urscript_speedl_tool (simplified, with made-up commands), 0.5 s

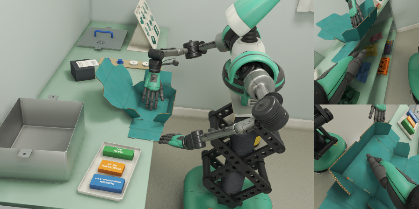R 61 958 1634, 3 91 42, -9 42 -90, 28, tips 56 104 74, 26 141 101, 4 153 102, -18 145 97, -40 123 85. L 174 1048 1278, -2 99 17, 61 14 -78, 30, tips 56 -104 74, 27 -144 96, 5 -153 102, -17 -145 97, -40 -123 85. Base. Camera 1814, 4 53 85, 100 -7 0

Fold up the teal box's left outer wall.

right: speedl(in_tool([0.000, 0.000, 0.000, 0.00, 0.00, 0.00]), a=5)
right: rq_move(220)
right: set_thumb([0.000, 0.000, 0.000])
right: set_index([0.000, 0.000, 0.000])
right: set_middle([0.000, 0.000, 0.000])
right: set_ring([0.000, 0.000, 0.000])
right: set_little([0.000, 0.000, 0.000])
left: speedl(in_tool([-0.036, -0.064, -0.063, 0.08, -0.01, 0.21]), a=5)
left: rq_move(177)
left: set_thumb([0.000, 0.000, 0.000])
left: set_index([0.000, 0.000, 0.000])
left: set_middle([0.000, 0.000, 0.000])
left: set_ring([0.000, 0.000, 0.000])
left: set_little([0.002, 0.000, 0.002])
set_base([0.000, 0.000, 0.000])
